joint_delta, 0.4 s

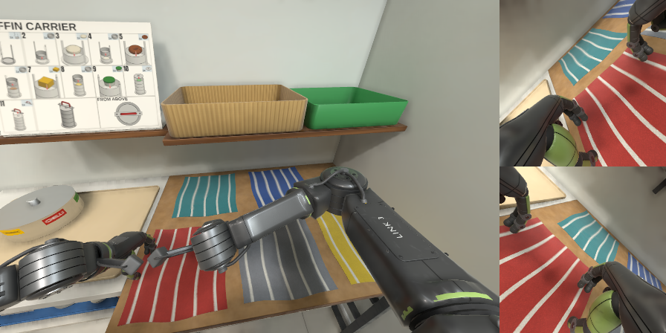R joints 85 11 -96 119 -134 95 -78, 381 51 824, 0 -1 -100, 99 11 0, 48, tips 15 15 124, 24 78 125, 6 78 125, -9 40 66, -22 39 60. L joints 72 76 -83 140 47 -67 62, 377 243 820, -1 1 -100, -99 15 1, 48, tips 15 -15 124, 24 -79 125, 6 -79 125, -10 -41 65, -21 -39 59. Torso joints 309. Base. Head -9 34. Camera 109 -11 1296, 81 -12 -57, -15 -99 0

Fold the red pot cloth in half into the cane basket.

R490498487500485496508501t501500500i500500500m500499500r500500500l500500500 L487498493493481511504501t500500500i500501500m500500500r500500500l500500500 B500500500
